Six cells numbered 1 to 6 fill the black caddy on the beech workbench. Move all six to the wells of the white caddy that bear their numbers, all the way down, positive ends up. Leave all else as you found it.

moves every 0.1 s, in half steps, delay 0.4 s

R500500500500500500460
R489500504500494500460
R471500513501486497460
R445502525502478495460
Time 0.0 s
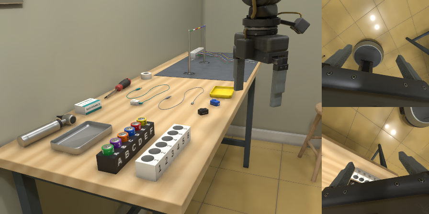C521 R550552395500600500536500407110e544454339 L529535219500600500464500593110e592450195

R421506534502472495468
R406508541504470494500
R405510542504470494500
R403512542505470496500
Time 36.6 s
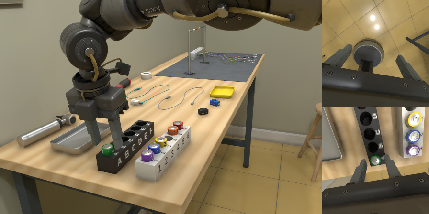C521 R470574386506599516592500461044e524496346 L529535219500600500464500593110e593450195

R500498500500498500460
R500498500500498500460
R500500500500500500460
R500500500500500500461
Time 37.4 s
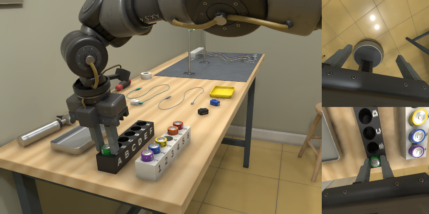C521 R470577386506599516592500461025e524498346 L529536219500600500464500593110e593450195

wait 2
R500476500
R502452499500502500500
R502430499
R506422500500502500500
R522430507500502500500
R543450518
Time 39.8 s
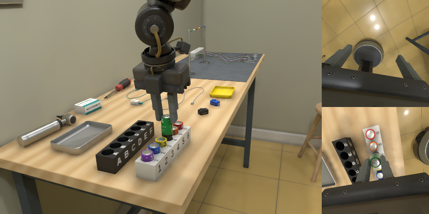C521 R502566400508598516590500456025e525484334 L529536219500600500464500593110e592450195

R499510498
R500516500
R500520500
R500528500
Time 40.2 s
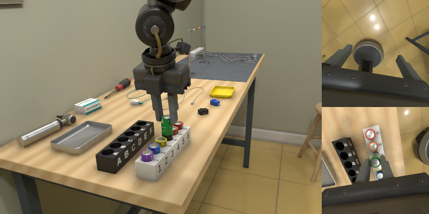C521 R502566400507598516590500456025e525484334 L529536219500600500464500593110e592450195

R501534497
R502532499
R500526500
R500514500
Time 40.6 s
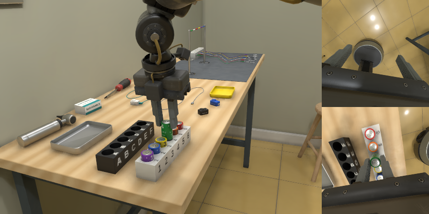C521 R502570400507598516590500456025e524486334 L529536219500600500464500593110e592450195

hold
hold
R501500497500500500510
hold
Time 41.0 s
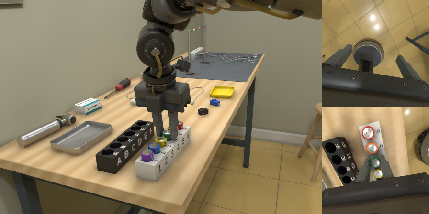C521 R502576400507598516590500456025e523490334 L529536219500600500464500593110e592450195

hold
R500498500
hold
hold
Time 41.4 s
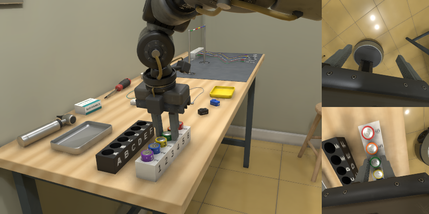C521 R502577400507598516590500456035e523491334 L529536219500600500464500593110e592450195

hold
R500478500500500500531
R502454499
R505432496
R512420491
R522414479
R534418470
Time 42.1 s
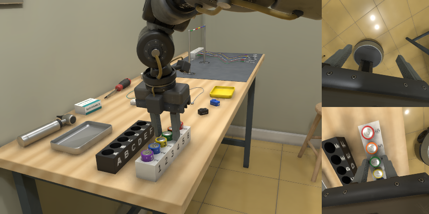C521 R502575400508598516590500456035e523490334 L529536219500600500464500593110e592450195

R540436464
R538454465
R524476478
hold
